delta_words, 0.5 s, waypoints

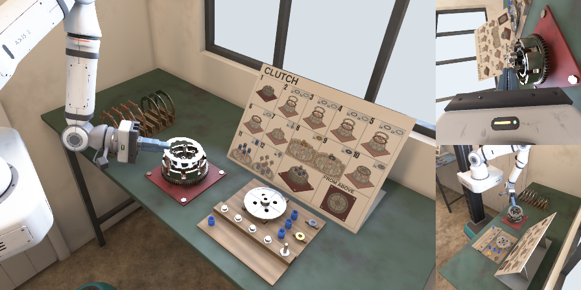R -140 565 703, 98 19 3, -19 98 0, 1. Camera 672, 0 62 78, 100 -1 0

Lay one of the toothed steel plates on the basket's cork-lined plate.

R down 27 tipaway 0 open 10
